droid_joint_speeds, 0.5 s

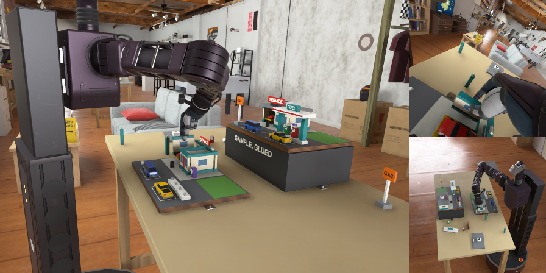R joints 92 82 -113 135 104 -45 -29, 290 -170 940, -18 7 -98, 30 95 1, 2, tips 13 28 104, 13 47 106, 5 37 53, -8 36 47, -18 36 43. Torso joints 680. Base. Camera -261 -965 1187, 61 75 -25, 78 -62 3

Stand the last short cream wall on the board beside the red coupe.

[-0.05, -0.04, 0.00, -0.12, 0.16, 0.01, -0.19, 1.00, 0.000, 0.000, 0.000, 0.000, 0.000, 0.000, 0.000, 0.000, 0.000, 0.000, 0.000, 0.000, 0.000, 0.000, 0.000, 0.000, 0.000, 0.000, 0.000]
